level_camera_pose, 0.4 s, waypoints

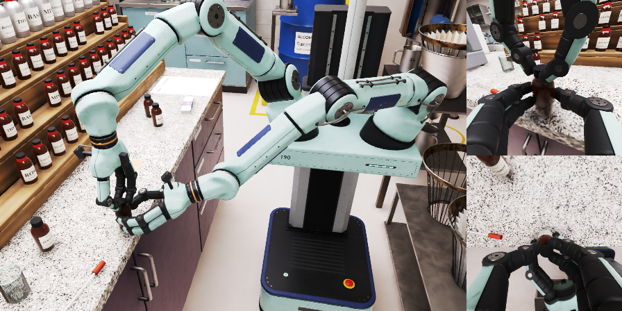R -302 623 716, 0 100 0, 25 0 97, 13, tips 0 -18 176, 15 16 177, -15 18 178. L -294 680 722, -95 25 -19, -20 0 98, 33, tips 0 27 176, 15 -28 178, -15 -29 178. Camera 722, -1 56 83, 100 1 0
R424656429500600500525500597013t500500500i500500500m500500500 L427670431405525481480500598033t500500500i500500500m500500500

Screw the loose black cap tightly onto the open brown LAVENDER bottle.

R425656429500600500526500597013t500499500i500501500m500501500 L426671430405526480479500598033t500501500i500499500m500499500
